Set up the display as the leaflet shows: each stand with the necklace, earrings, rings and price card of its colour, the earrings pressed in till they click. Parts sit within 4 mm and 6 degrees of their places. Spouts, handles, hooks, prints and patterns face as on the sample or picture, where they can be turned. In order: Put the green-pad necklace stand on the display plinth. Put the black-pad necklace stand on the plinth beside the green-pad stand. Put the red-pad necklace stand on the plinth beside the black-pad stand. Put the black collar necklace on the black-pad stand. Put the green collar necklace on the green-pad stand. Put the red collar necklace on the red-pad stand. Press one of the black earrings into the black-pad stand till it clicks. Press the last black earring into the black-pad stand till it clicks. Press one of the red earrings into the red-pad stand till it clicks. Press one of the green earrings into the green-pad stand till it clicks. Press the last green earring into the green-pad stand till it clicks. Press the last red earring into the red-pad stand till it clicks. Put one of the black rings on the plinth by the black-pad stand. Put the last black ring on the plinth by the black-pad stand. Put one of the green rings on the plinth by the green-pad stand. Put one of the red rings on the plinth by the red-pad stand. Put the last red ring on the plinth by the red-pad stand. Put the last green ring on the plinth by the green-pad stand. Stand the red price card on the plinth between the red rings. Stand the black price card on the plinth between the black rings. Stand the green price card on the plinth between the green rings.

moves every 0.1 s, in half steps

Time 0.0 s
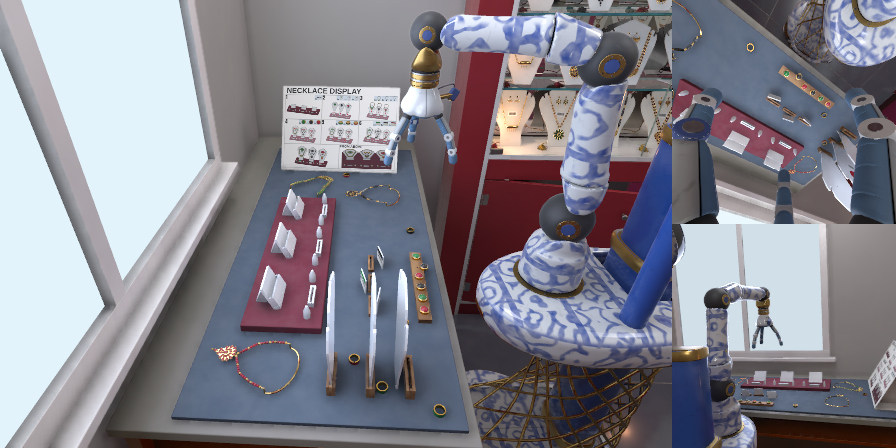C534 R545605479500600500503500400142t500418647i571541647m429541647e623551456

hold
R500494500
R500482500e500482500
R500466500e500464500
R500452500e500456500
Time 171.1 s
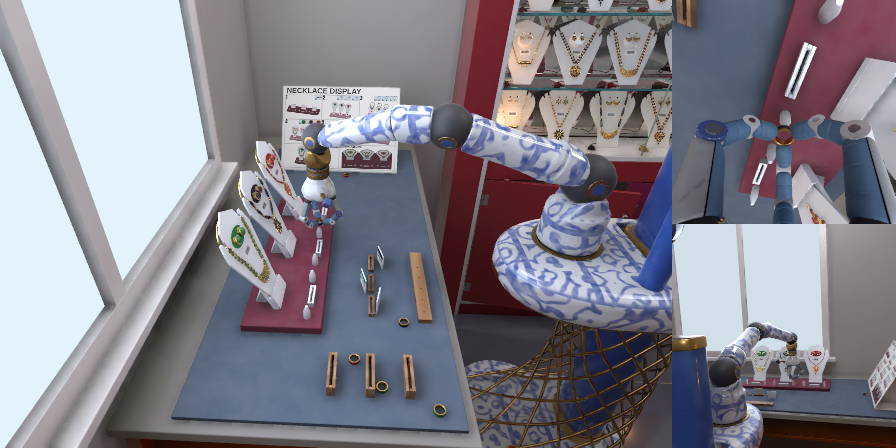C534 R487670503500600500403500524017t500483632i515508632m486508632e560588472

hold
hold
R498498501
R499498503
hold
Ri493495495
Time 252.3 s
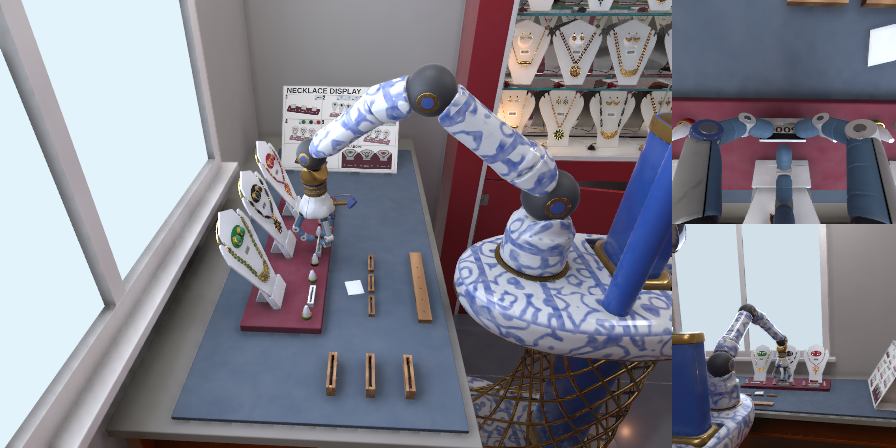C534 R487672487505600499446502416027t500479632i519511633m482511632e545564457

R507452495500514500500
R509452490502530499500
R514470483502548499500
R518492477503562501500
R521502473503566501500e507490462
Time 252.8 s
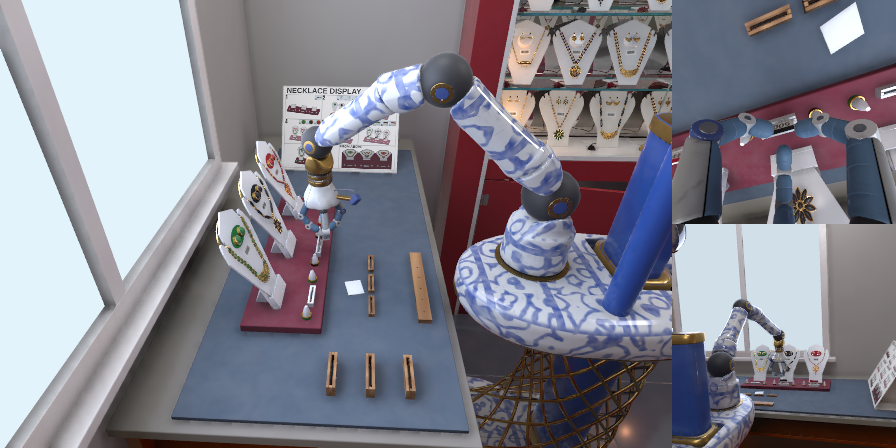C534 R491664483504600499418502443027t500479632i519511633m482511632e550558452

R521502473502566499500
R521502473502566499500
R522502475502568499500
R522502475503566501500
R521502473503566501500
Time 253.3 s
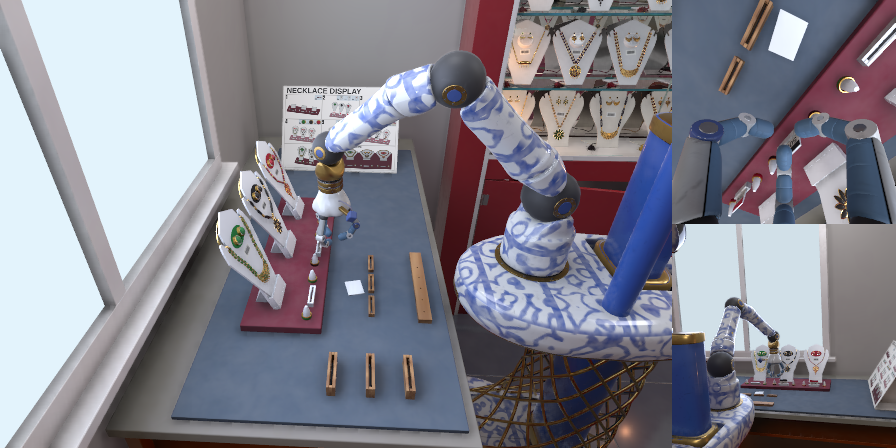C534 R497665476502600499400502502027t500479632i519511633m482511632e552556443

R521502473502566499500
R521502473502566499500
R521502473502568499500
R521502473500568500500e510498463
R519502474500566500500
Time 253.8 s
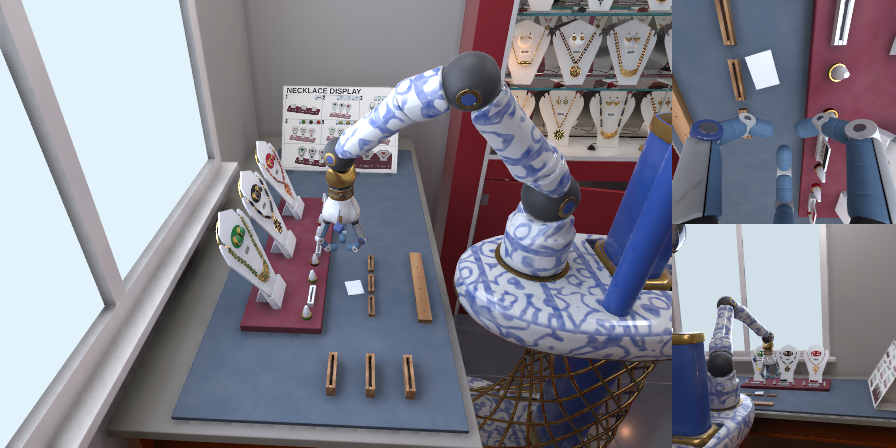C534 R503666468502600499421502561026t500479632i519511633m482511632e556554434

R521502473502566499500
R521502473502566499500
R521502473501566502500
R521502473501566502500
R522502475502568499500
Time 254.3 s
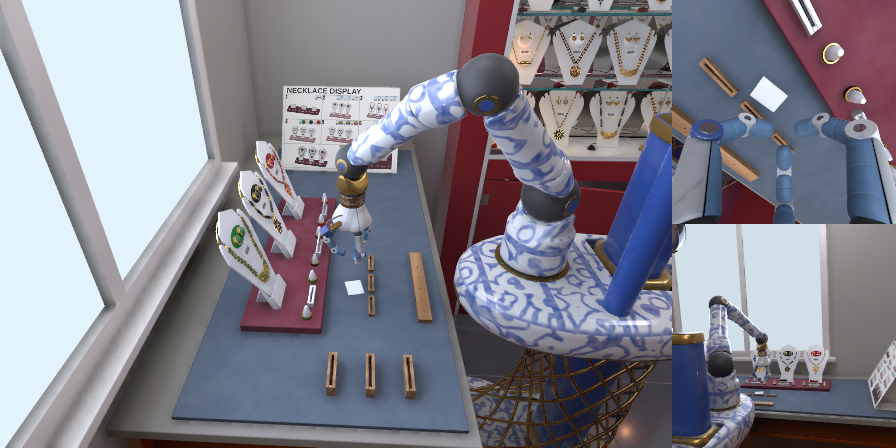C534 R508666461500600499472501596026t500479632i519511633m482511632e560553426

R520502476502568499500e514506461
R519502474500566500500e514506461
R518502477500560500500e514504468
R517502479500552500500e512504473
R511500486500538500500e510504478
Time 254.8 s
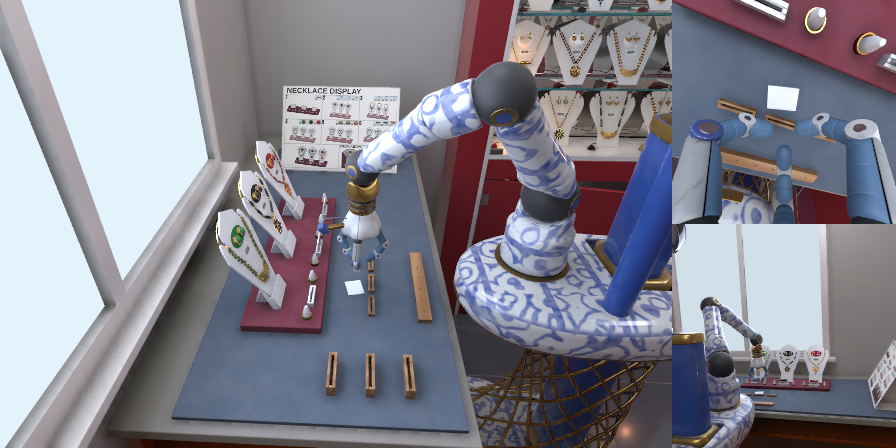C534 R513667455500600500526500596026t500479632i519511633m482511632e564554416

R509500490500526500500
hold
R502500499500504500500
hold
hold
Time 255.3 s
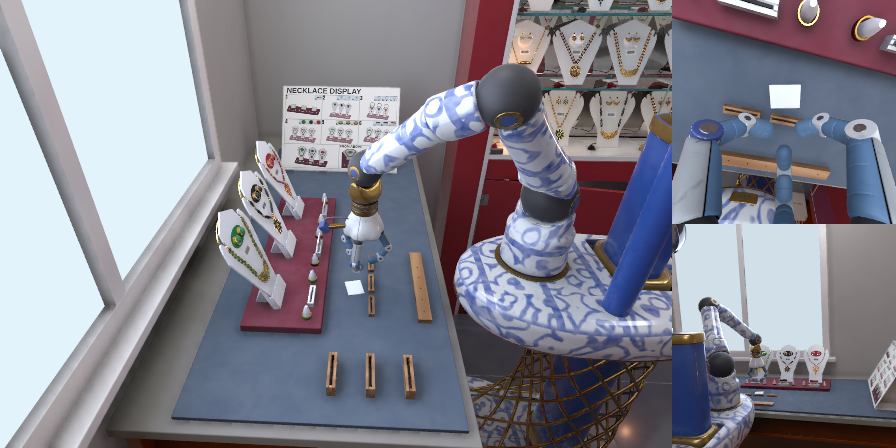C534 R514667454500600500535500594026t500479632i519511633m482511632e565554414

R487514499501498493500
R475530498503498486500
R466538497504500483500
R468540497504500483500
R472540497502498484500
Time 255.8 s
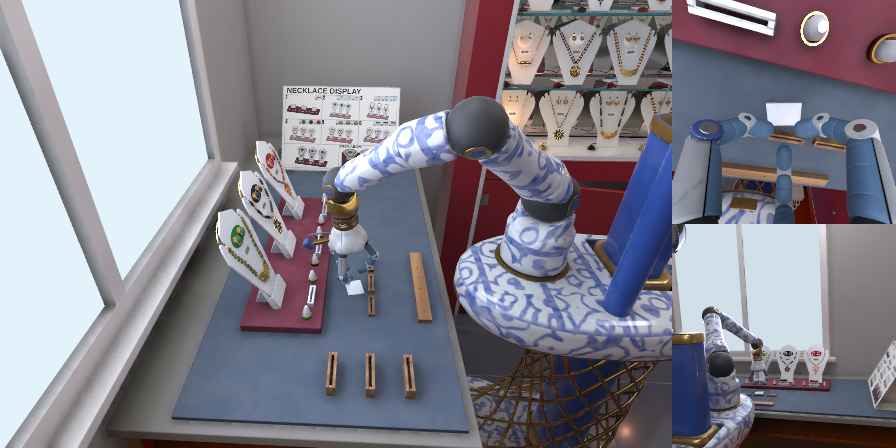C534 R508674454512599502534494594026t500479632i519511633m482511632e554566412

R475538498501498487500
R485534500501500493500
R494530501501500497500
R497526499
R500522500
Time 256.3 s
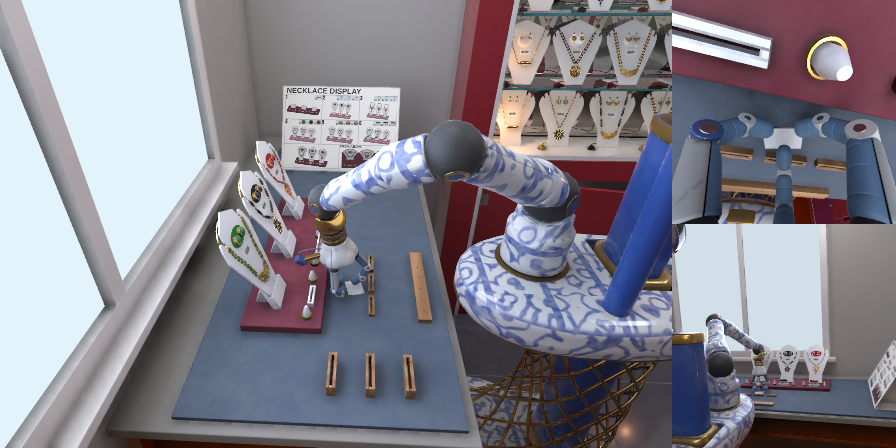C534 R505684453519598503533490594026t500479632i519511633m482511632e546575412

R500514500
hold
R500500500
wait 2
R504500500500502500500
R507500501500506500500
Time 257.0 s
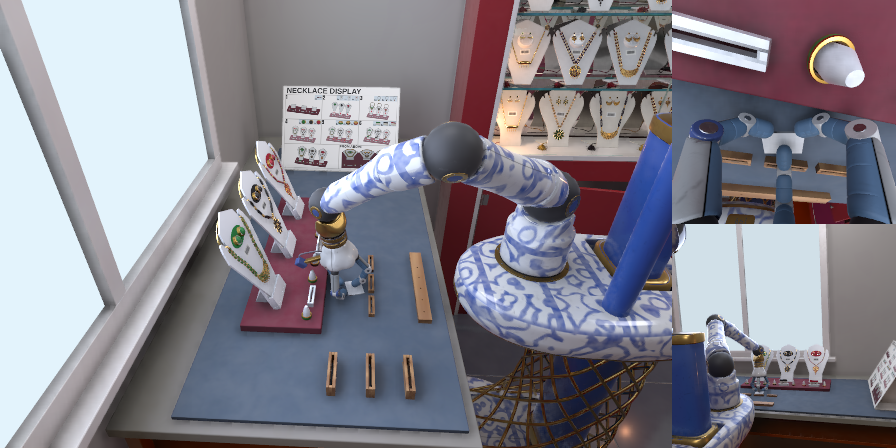C534 R505685453519598503533491594026t500479632i519511633m482511632e546576412

R508498503500510500500
R508498503500512500500
R506500504500514500500
R505500502500516500500
R507500501500516500500
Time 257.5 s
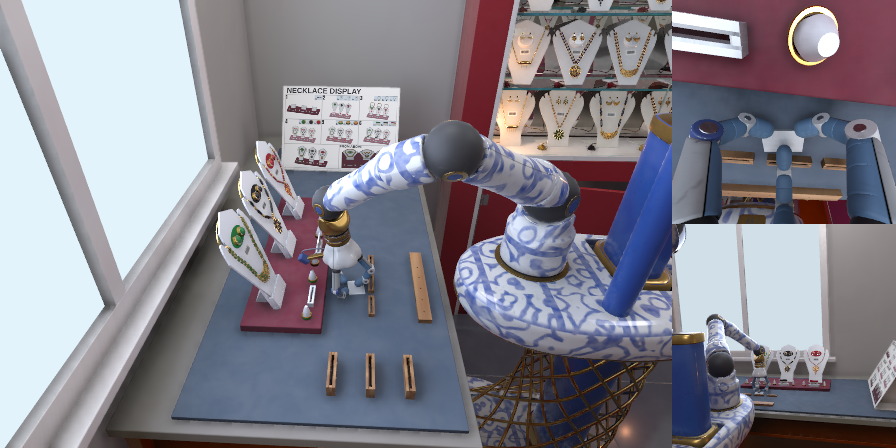C534 R507685454519598501544491589026t500479632i519511633m482511632e546575412

R507500501500514500500
R506500504500514500500
R506500504500512500500
R503500503500508500500
hold
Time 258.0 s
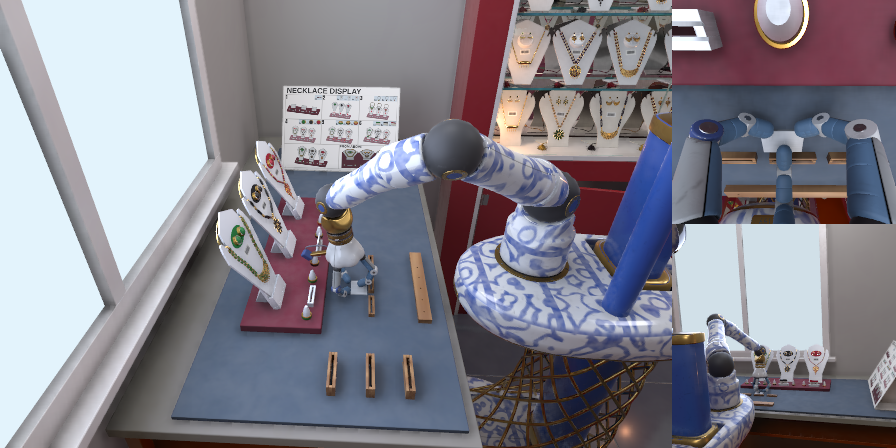C534 R508685455519598499554491584026t500479632i519511633m482511632e546575413

hold
R502500499e499504494
R504500498
R504500498
R504500500
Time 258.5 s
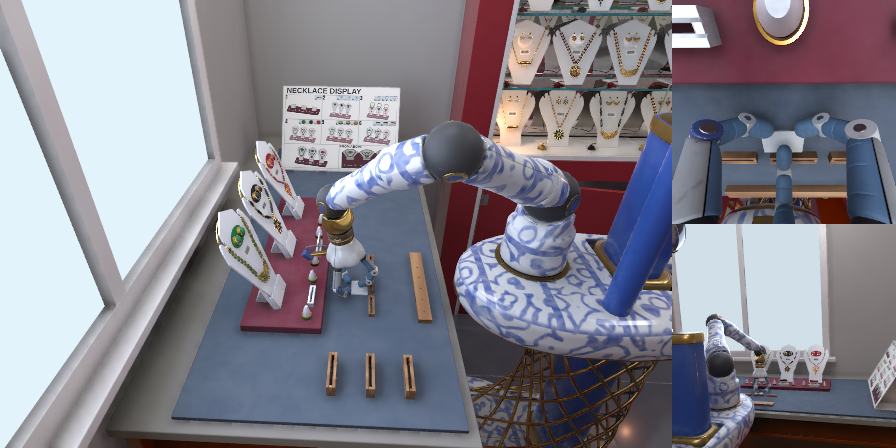C534 R509685454519598499554491583026t500479632i519511633m482511632e546575412

R503498501
R503496501
R500494500
R502492499
R502488499
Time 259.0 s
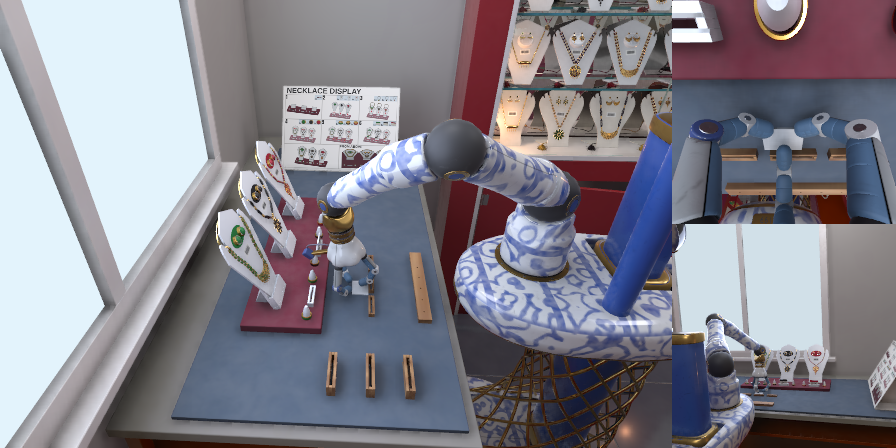C534 R509684454519598499554491584026t500479632i519510633m482511632e547575412

R503488501
R504488500
R506486499
R506486499
R506488499
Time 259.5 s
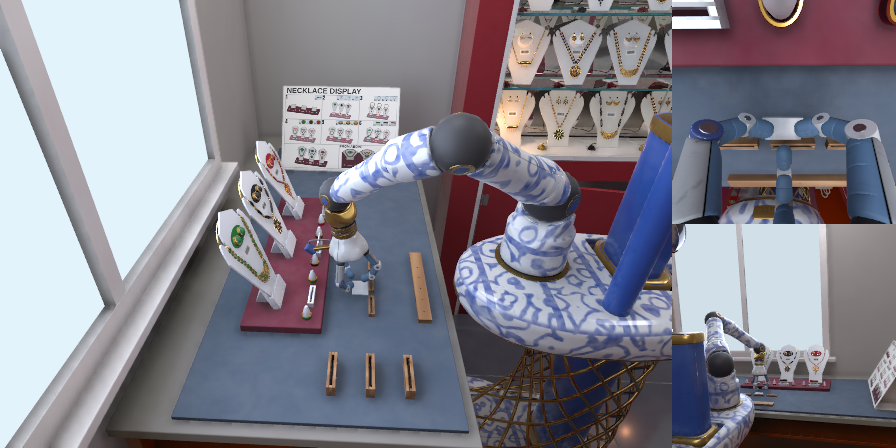C534 R510681454518598499554491583026t500479632i519510633m482511632e549572412

R506490499
R509490500
R509490500
R508492499
hold
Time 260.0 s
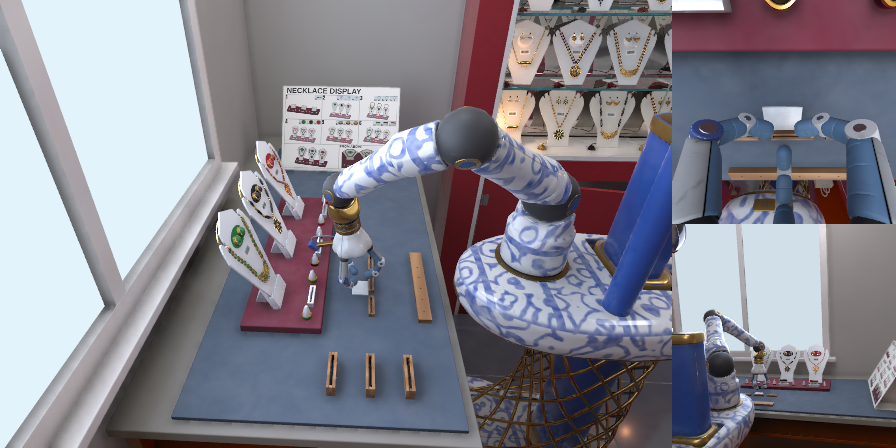C534 R512678454519598499554491583026t500479632i519510633m482511632e551569411

R502498499
hold
hold
R492506501
R483514501
R481518502
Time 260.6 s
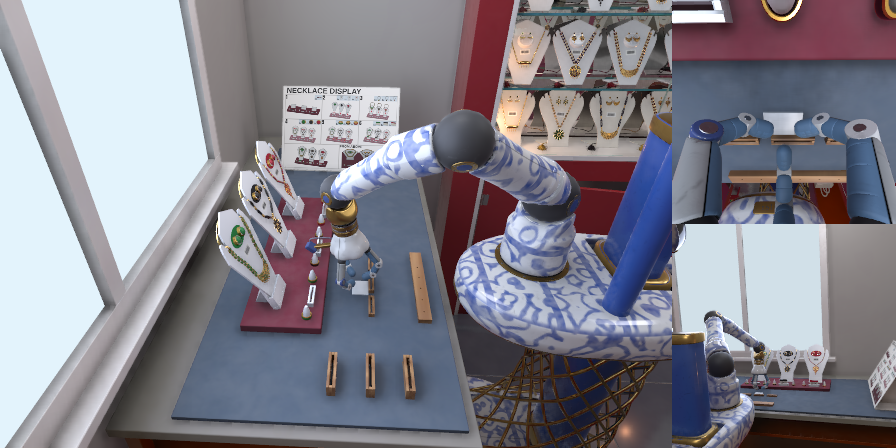C534 R510680454519598499554490583026t500479632i519510633m482511632e549571412

R483520501
R487518501
R495518502
R498516501
R500516500
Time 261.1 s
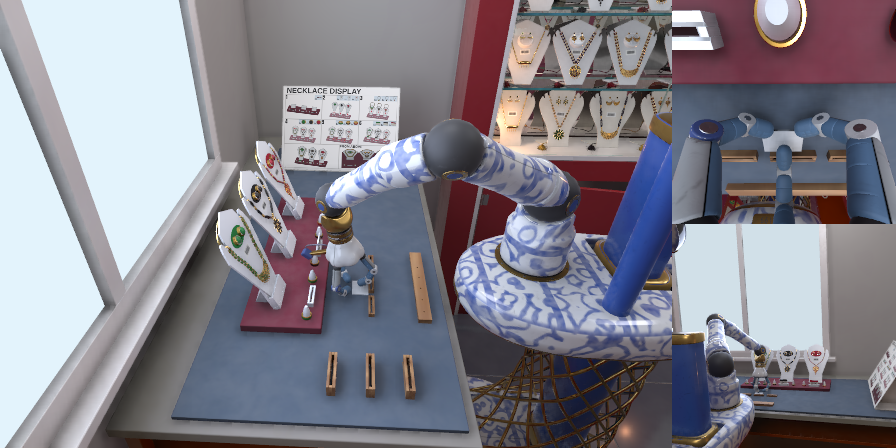C534 R508685455519598499554491584026t500479632i519510633m482511632e546575412

hold
hold
R502502499
R506502499
R508502499
R508502499
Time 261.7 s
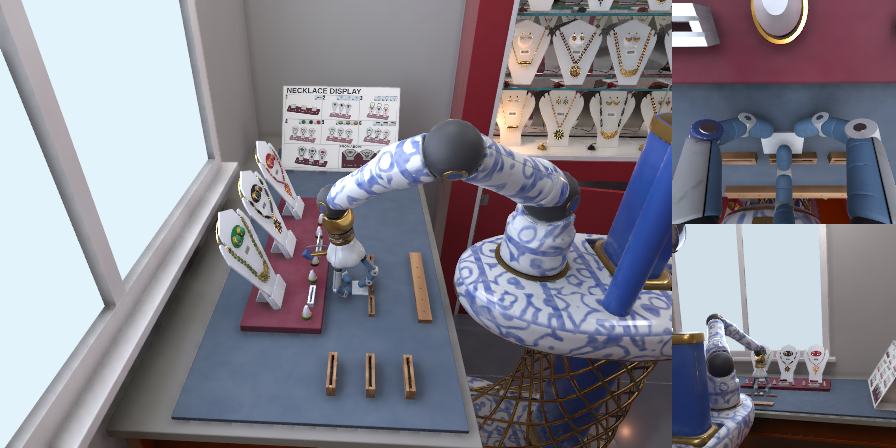C534 R509686455518598499554491584026t500479632i519510632m482511632e546575412

R506502499
hold
Ri499502501
Ri498502501
Rt500500501
R504500500i499502501
R504496500
R504494500
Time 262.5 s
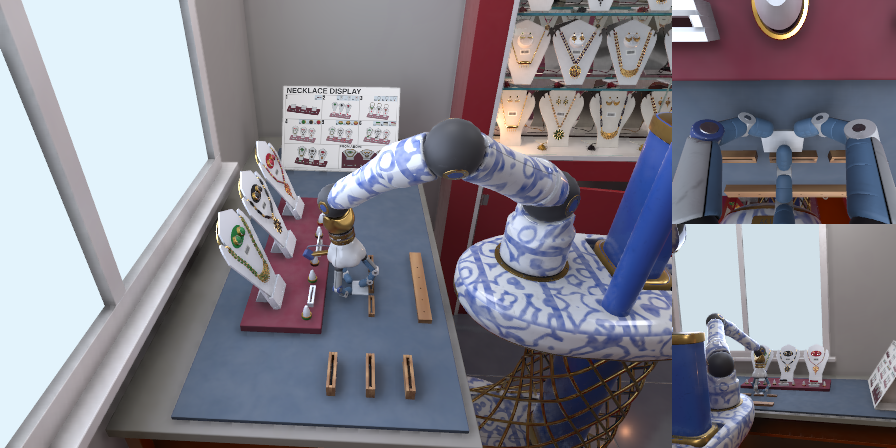C534 R509685455518598499554491584027t500478633i519510633m482511632e547575412

R504494500i499502500
R504492500
R506490499
R506490499t500501499
R508490499
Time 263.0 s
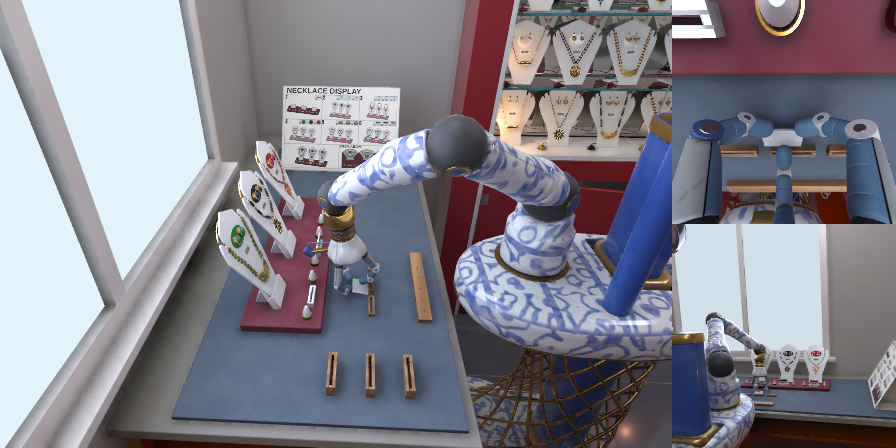C534 R509683455518598499554491583027t500478633i519511633m482511632e547573412

R508490499t500502499i498502499
R508492499
hold
R506498499
Ri497501500
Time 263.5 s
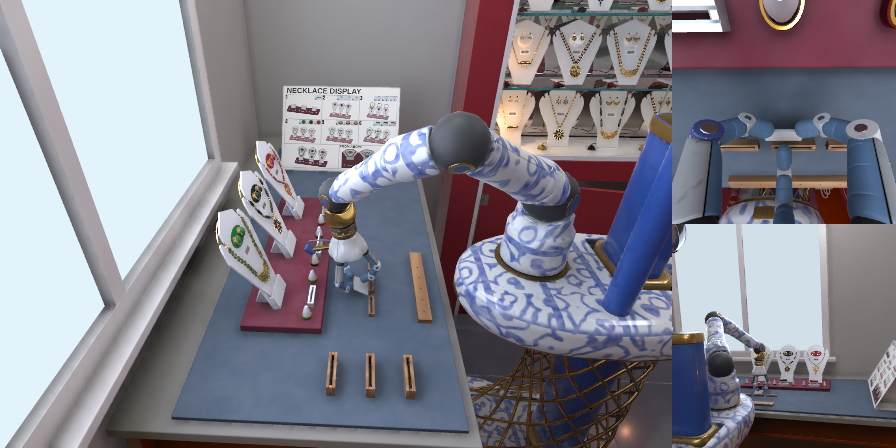C534 R510681454518598499554491583027t500479632i519511632m482511632e548572412

hold
hold
R507498501e502504495
R509494500
R513490499i497501500
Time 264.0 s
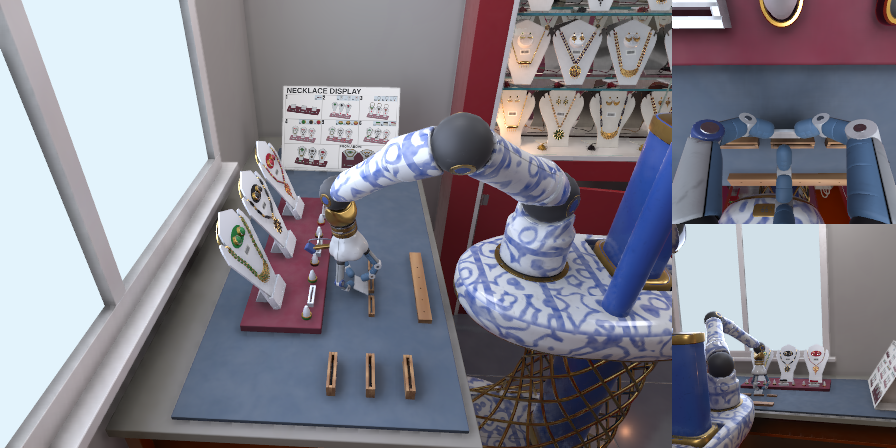C534 R510680454518598499554491584026t500479632i518511632m482511632e549572411

R514490498
R515492500499500498500
R515492500
R517494499
R516494497
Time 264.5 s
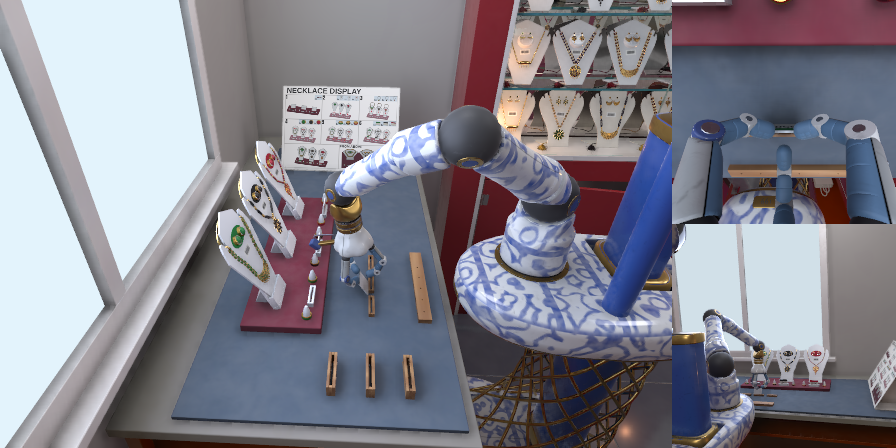C534 R514677454519598499554491584024t500480632i517511632m482511632e551569411

R514496498t500499501
R513498499
Ri501500502
hold
R502500499i503500502
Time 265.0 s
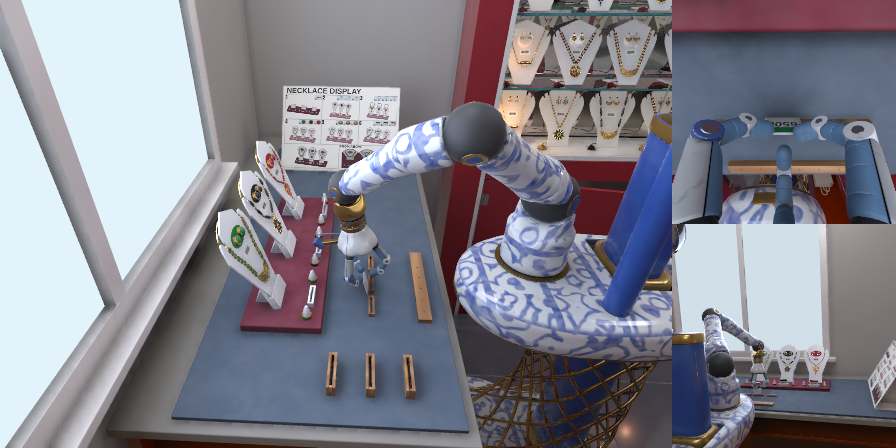C534 R515677454519598499554491584024t500479633i515511632m482511632e553568411

Ri503500502
Ri503500502
Ri503500502
R504502498i504500503
R506500499
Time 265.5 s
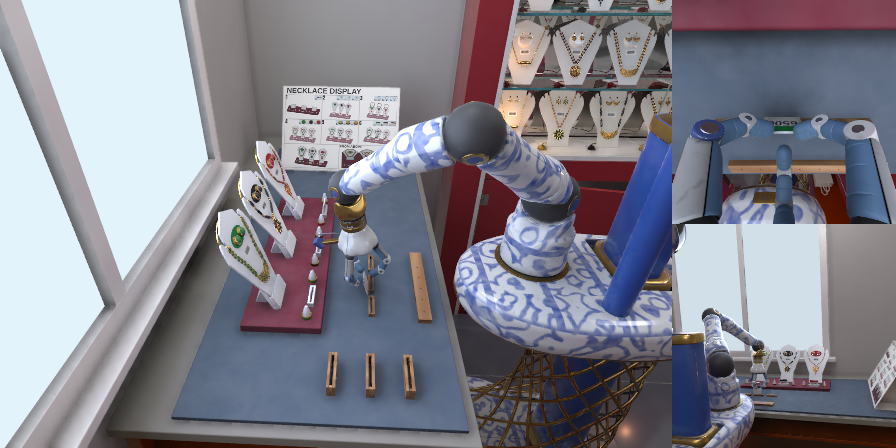C534 R516676454519598499554491583025t500479633i516511632m482511632e553567411

R510500498
R510500498i505500503
R510500498t500500499
R508500499
R506502499i505500503
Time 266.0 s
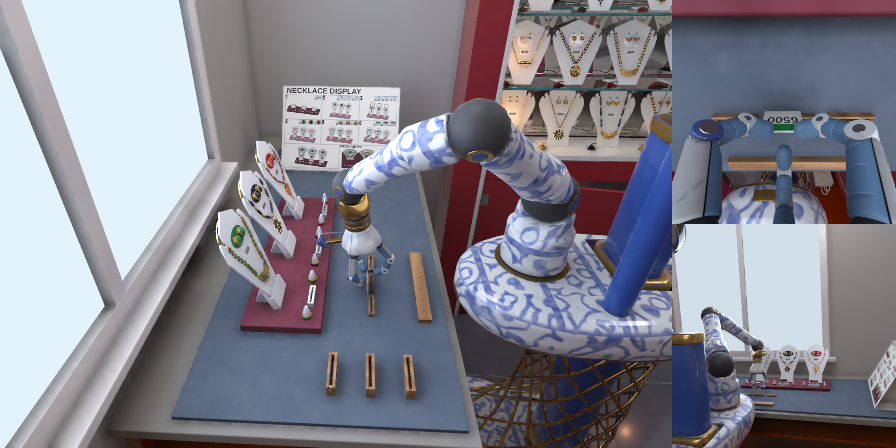C534 R518676454519598499554491583026t500479632i518510632m482511632e554566411

hold
hold
hold
R503502501
R504502500
hold
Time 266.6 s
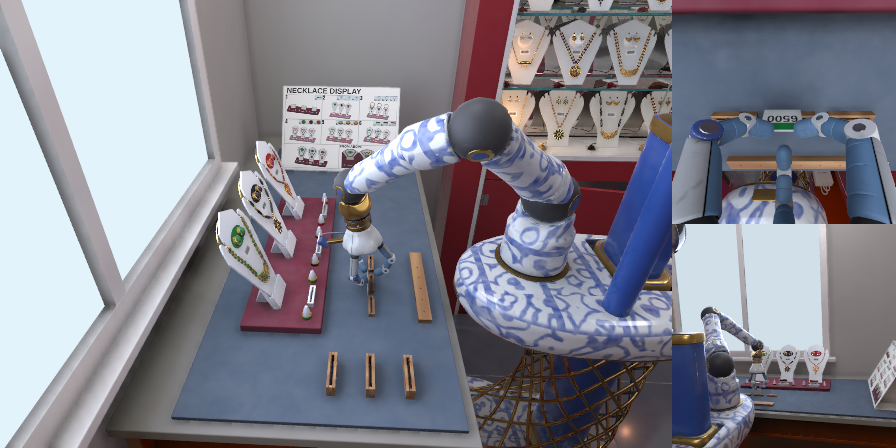C534 R518676454519598499554491584026t500479632i519510632m482511632e555566411

R502500499i504502502
R500498500
R500494500i503502502
R501488502499500503500i502501502
R498484501501500506500i499500500
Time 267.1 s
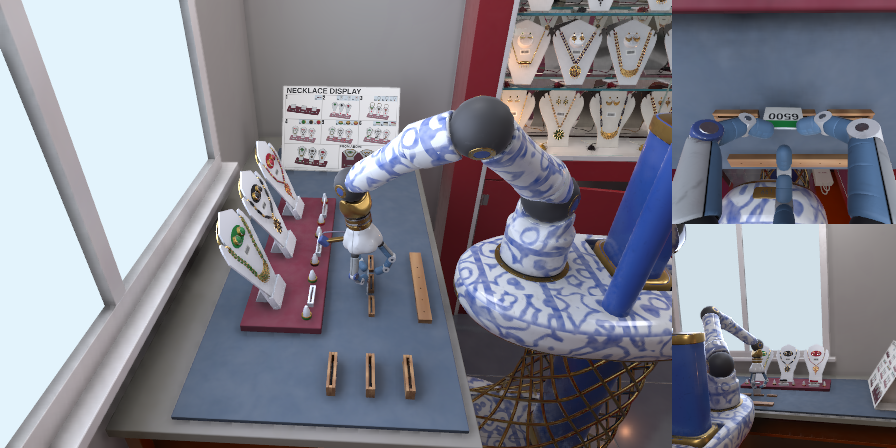C534 R518675454518598499554491584028t500479632i522511634m482511632e556565411

R496484500502500514500i497499498
R493488499501500522500
R493492499501500523500t500500501
R493494499502500519500
R497496499500500511500i499500500
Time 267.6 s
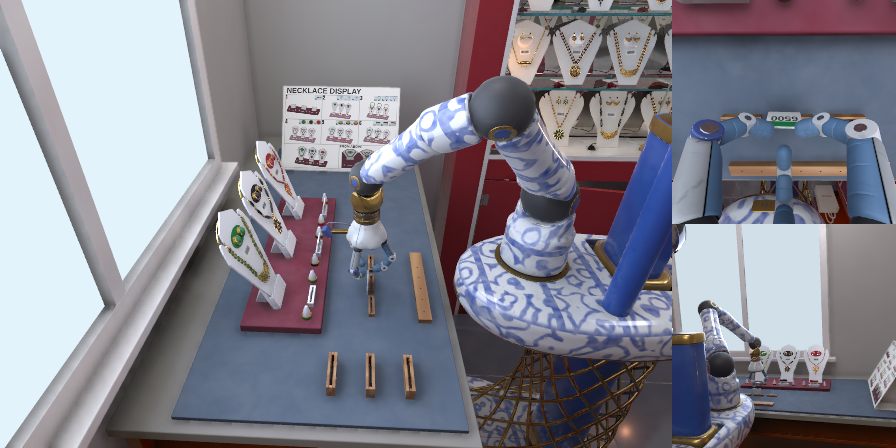C534 R516672454501600500555499584027t500479633i519511633m482511632e562558412

R500498500
hold
hold
hold
R499510503500502500500
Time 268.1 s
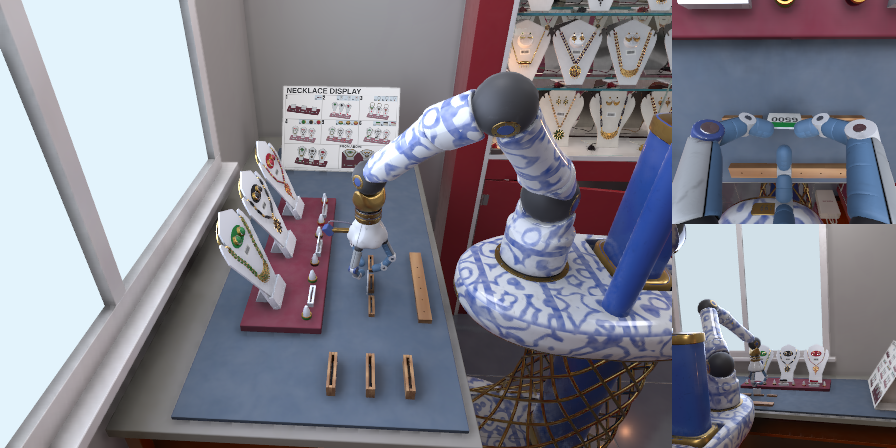C534 R516672454500600500555500583026t500479633i518511633m482511632e563557412

R499520503500504500500
R500526500
R502528499
R500526500
R500522500
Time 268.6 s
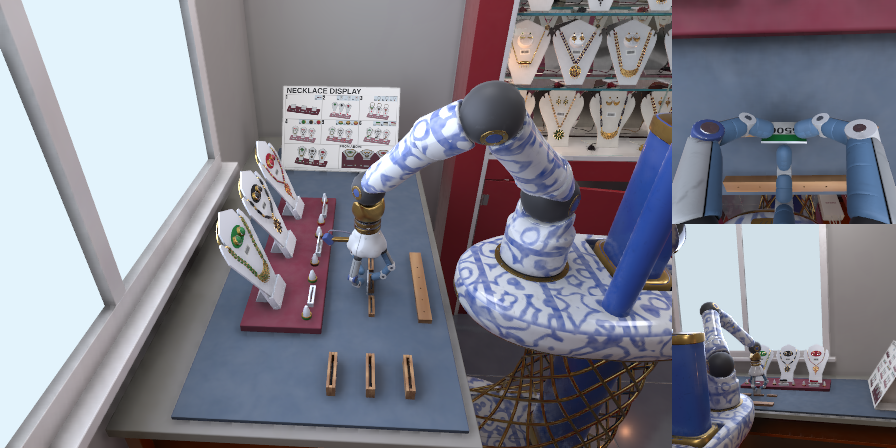C534 R516679454500600500556500583026t500479633i518511633m482511632e559560413

R500512500
R501504502
hold
hold
Rt500503500i498499500m502499500
Rt500505500i496497500m504497500
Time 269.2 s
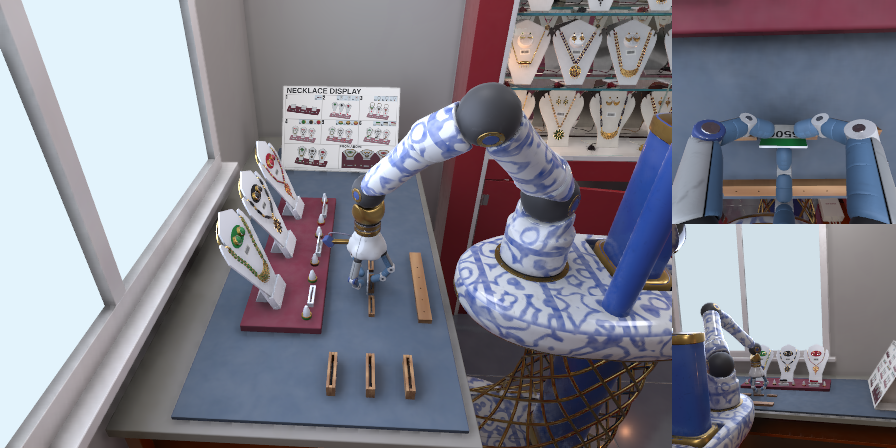C534 R516680454500600500556500583024t500481633i517510633m483510632e558561413

Rt500505500i496497500
Rt500504500i496497500m504498500
Rt500504500i495498500m504498500
Rt500504500i495498500m504498500
Rt500504500i495498500m504498500
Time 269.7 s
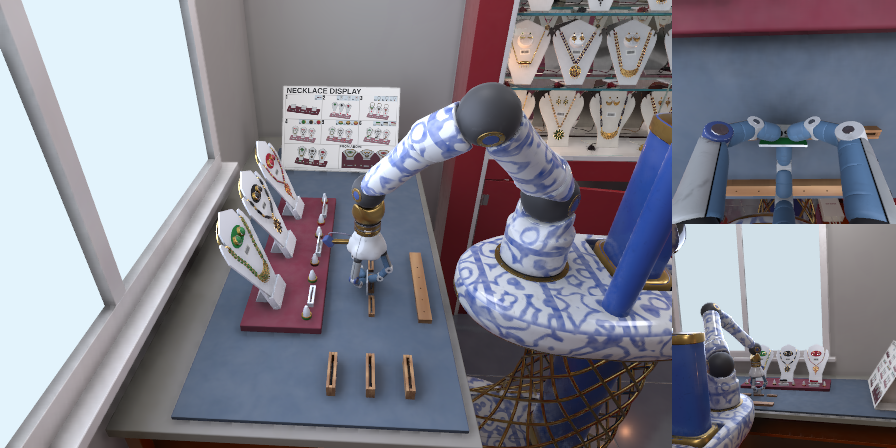C534 R516680454500600500556500583009t500488633i510506633m489507633e558561413

Rt500505500i495497500m504497500
Rt500505500i495497500m504497500
Rt500505500i500500499m500500499
Rt500502498i497499498m503499498
Rt500504496i493496495m507496495
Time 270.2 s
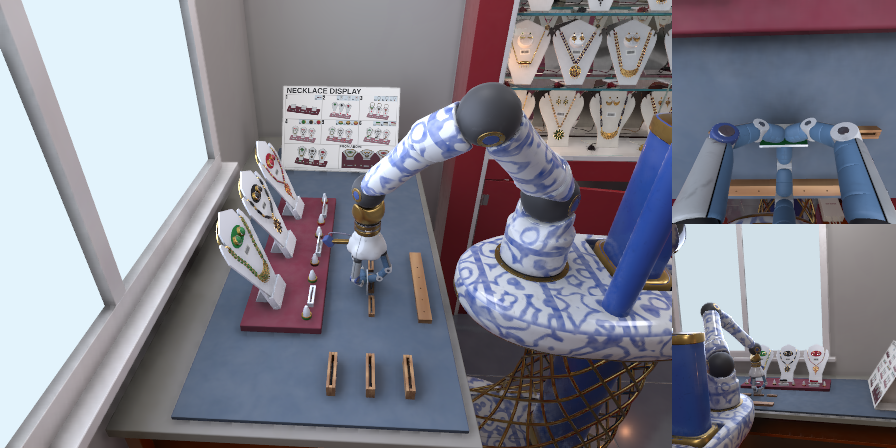C534 R516680454500600500556500583003t500492633i508504633m490506633e558561413

Rt500506494i489494492m511493492
Rt500507494i489494491m511493491
Rm511493492
Rt500508495
hold
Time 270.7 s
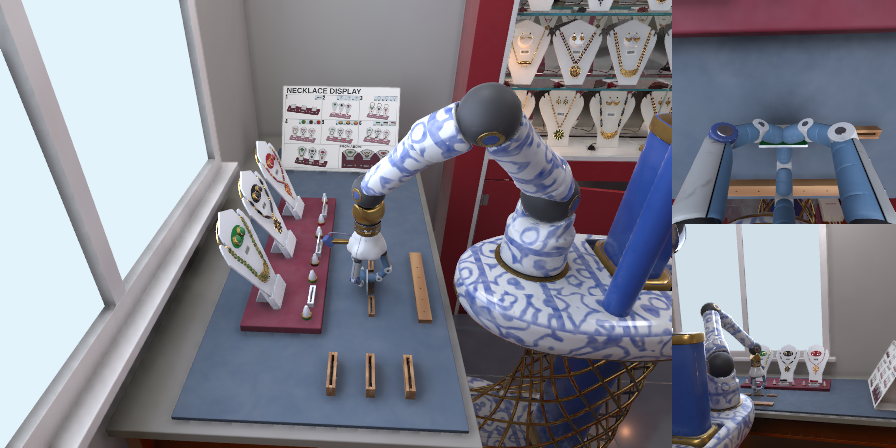C534 R516680454500600500556500583001t500492632i506502632m491506633e558561413

hold
R500484500e509498490
R499468498e518490490
R497456497500492500500
R495450498500480500500
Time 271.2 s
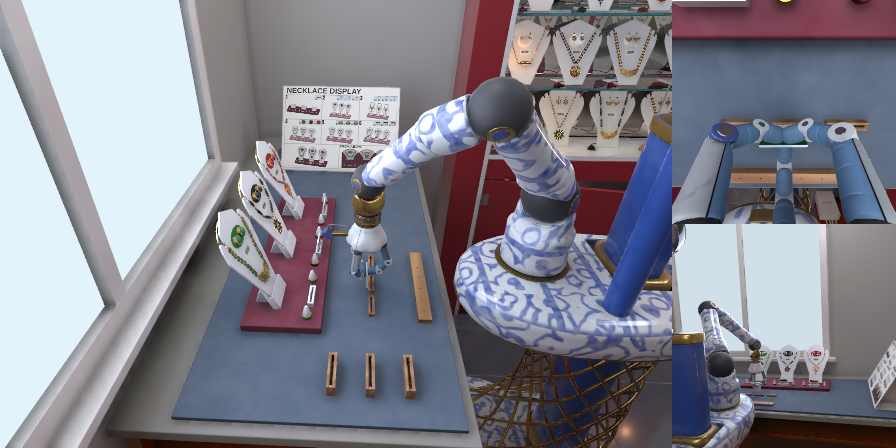C534 R516674454500600500555501584001t500493632i506502632m491506633e561558412

R488464497500462500500
R482486493500444500500
R476496491502434499500
R478496490500432500500
R478496490500432500500
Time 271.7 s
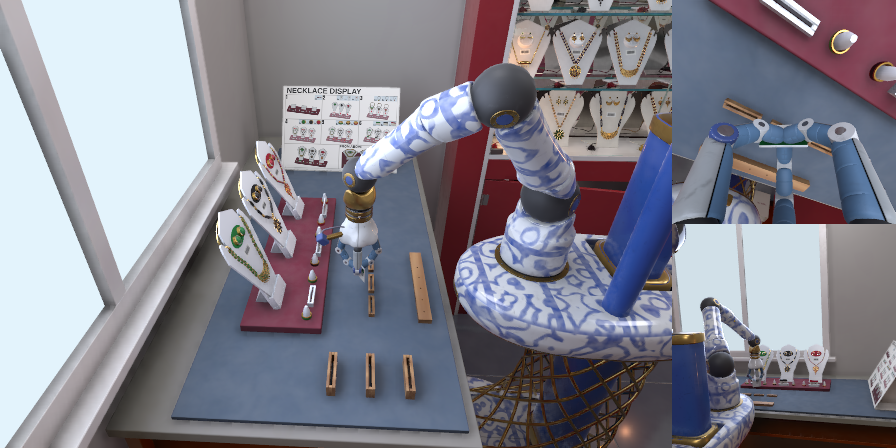C534 R511669452500600500507500600001t500493632i506502632m491506633e563555416

R476496491500432500500
R475496489500434500500e495498513
R477494488498434501500e494498511
R478494490498432501500
R476496491500432500500
